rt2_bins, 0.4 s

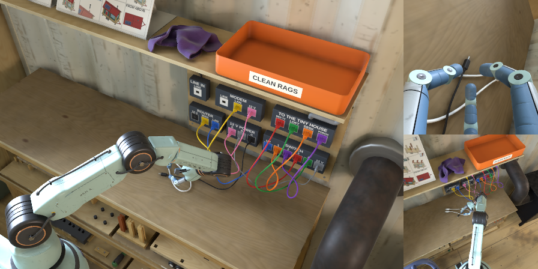R 502 -149 64, -5 82 -57, 89 30 35, 29, tips 0 -22 146, 20 12 146, -19 11 146. Base. Camera -338 -801 1298, 61 38 -70, 52 -85 0

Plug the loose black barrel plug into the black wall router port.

0 128 129 126 128 128 128 203 128 128 128 128 128 128 128 128 128 128 128 128
